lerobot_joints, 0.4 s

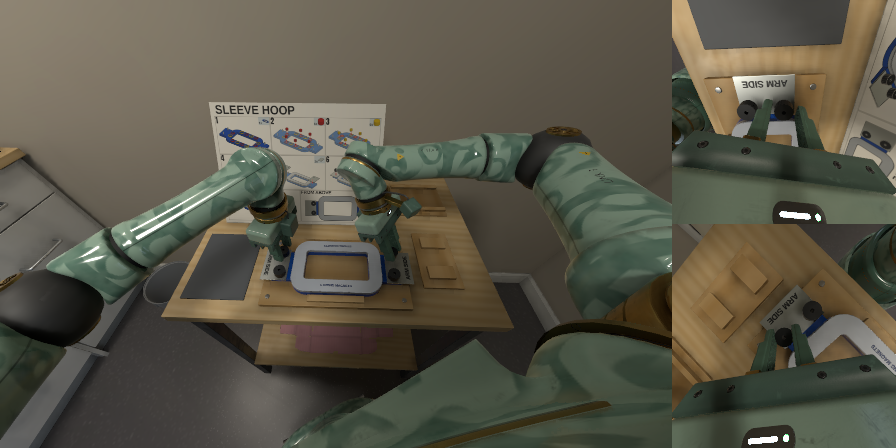R joints 89 50 -92 113 -136 136 -17, 368 -267 55, -40 -24 -88, -51 86 0, 22. L joints 80 2 -75 81 112 -124 167, 478 -44 51, 0 0 -100, 75 -66 0, 33. Torso joints 289. Base. Head -24 48. Camera 158 -33 472, 60 -27 -75, -41 -91 0
{"right_j1.pos": 89.1, "right_j2.pos": 49.7, "right_j3.pos": -92.1, "right_j4.pos": 112.6, "right_j5.pos": -135.7, "right_j6.pos": 136.1, "right_j7.pos": -17.1, "right_grip.pos": 20, "left_j1.pos": 79.9, "left_j2.pos": 2.2, "left_j3.pos": -75.5, "left_j4.pos": 81.3, "left_j5.pos": 111.5, "left_j6.pos": -124.0, "left_j7.pos": 166.7, "left_grip.pos": 30, "t1.pos": 289.3, "forward.pos": 0.0, "left.pos": 0.0, "turn_left.pos": 0.0, "pan.pos": -24.4, "tilt.pos": 48.4}

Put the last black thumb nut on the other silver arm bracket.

{"right_j1.pos": 88.4, "right_j2.pos": 50.1, "right_j3.pos": -91.7, "right_j4.pos": 113.3, "right_j5.pos": -135.9, "right_j6.pos": 135.2, "right_j7.pos": -16.3, "right_grip.pos": 13, "left_j1.pos": 79.9, "left_j2.pos": 2.2, "left_j3.pos": -75.5, "left_j4.pos": 81.4, "left_j5.pos": 111.5, "left_j6.pos": -124.0, "left_j7.pos": 166.7, "left_grip.pos": 30, "t1.pos": 289.6, "forward.pos": 0.0, "left.pos": 0.0, "turn_left.pos": 0.0, "pan.pos": -24.3, "tilt.pos": 48.4}
